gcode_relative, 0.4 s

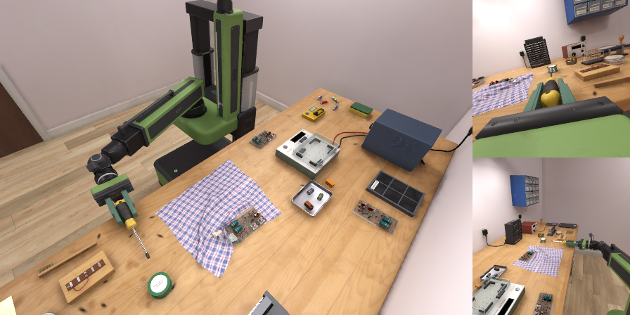R 621 454 32, 11 99 -6, 99 -11 0, 33. Camera 654 931 646, -51 -49 -70, -71 70 3

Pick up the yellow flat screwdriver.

G91 G1 X-0.1 Y0.1 Z24.0 A0.0 B0.0 C0.0 S0.0
